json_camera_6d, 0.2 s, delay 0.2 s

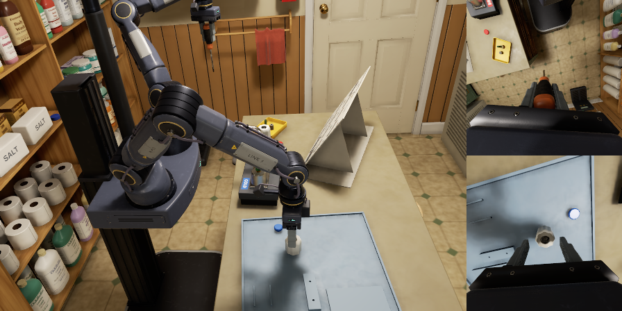R 164 215 1060, 9 82 57, 16 -58 80, 62. L -100 -480 1569, 10 82 56, -90 -17 40, 29. Base. Camera 867, -10 -82 -57
{"right": {"position": [0.164, 0.215, 1.060], "rotation": [-0.983, -0.019, 0.185, 0.161, -0.578, 0.800], "gripper": 0.062}, "left": {"position": [-0.100, -0.480, 1.569], "rotation": [-0.426, 0.544, -0.723, -0.899, -0.166, 0.404], "gripper": 0.029}, "base": [0.000, 0.000, 0.000]}

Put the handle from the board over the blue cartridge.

{"right": {"position": [0.164, 0.219, 1.063], "rotation": [-0.982, -0.017, 0.186, 0.162, -0.576, 0.801], "gripper": 0.062}, "left": {"position": [-0.100, -0.480, 1.569], "rotation": [-0.426, 0.544, -0.723, -0.899, -0.166, 0.405], "gripper": 0.000}, "base": [0.000, 0.000, 0.000]}
